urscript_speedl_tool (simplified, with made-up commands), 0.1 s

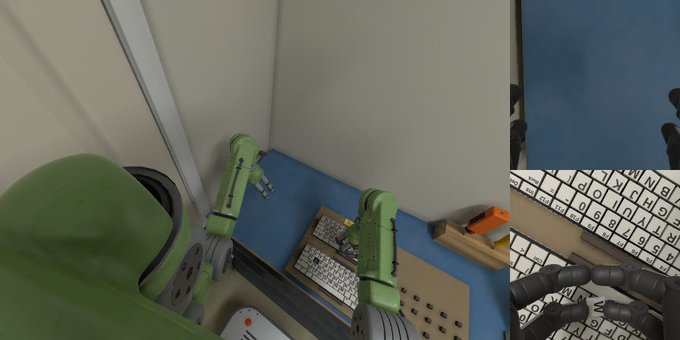R 344 730 240, -1 98 -22, -100 1 9, 0, tips 18 -10 128, 18 4 127, -18 14 131, -18 -13 131. L -5 653 485, 12 98 17, 81 0 -58, 126, tips 18 74 147, 18 -74 147, -18 -74 147, -18 74 147. Base. Camera 787, 0 75 66, 100 0 0

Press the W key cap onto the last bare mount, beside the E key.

right: speedl(in_tool([0.041, 0.106, 0.020, -0.36, -0.02, 1.64]), a=5)
right: rq_move(255)
right: set_thumb([0.000, 0.000, 0.000])
right: set_index([0.000, 0.000, 0.000])
right: set_middle([0.000, 0.000, 0.000])
right: set_ring([0.000, 0.000, 0.000])
left: speedl(in_tool([0.000, 0.000, 0.000, 0.00, 0.00, 0.00]), a=5)
left: rq_move(0)
left: set_thumb([0.000, 0.000, 0.000])
left: set_index([0.000, 0.000, 0.000])
left: set_middle([0.000, 0.000, 0.000])
left: set_ring([0.000, 0.000, 0.000])
set_base([0.000, 0.000, 0.00])
